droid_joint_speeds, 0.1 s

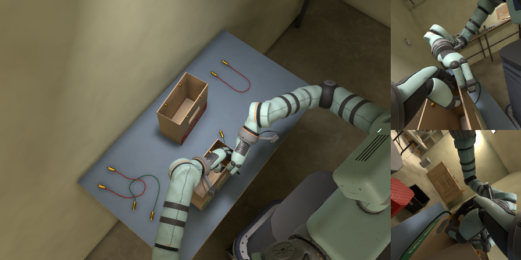R joints 60 25 -49 108 103 -67 -17, 364 116 162, 2 40 -91, -32 87 38, 1, tips 19 29 89, 16 47 91, 6 38 53. L joints 50 67 -40 118 132 -67 -3, 384 117 174, -28 -28 -92, -27 94 -21, 22, tips 11 -26 102, 16 -61 105, 4 -59 105. Torso joints 233. Base. Camera 186 440 1310, 28 -27 -92, -68 -73 0

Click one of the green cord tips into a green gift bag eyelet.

[0.00, 0.00, 0.00, 0.00, 0.00, 0.00, 0.00, 1.00, 0.000, 0.000, 0.000, 0.000, 0.000, 0.000, 0.000, 0.000, 0.000, 0.00, 0.00, 0.00, 0.00, 0.00, 0.00, 0.00, 0.66, -0.001, 0.009, 0.005, 0.000, 0.000, 0.000, 0.000, -0.014, -0.002, 0.000, 0.000, 0.000, 0.00]
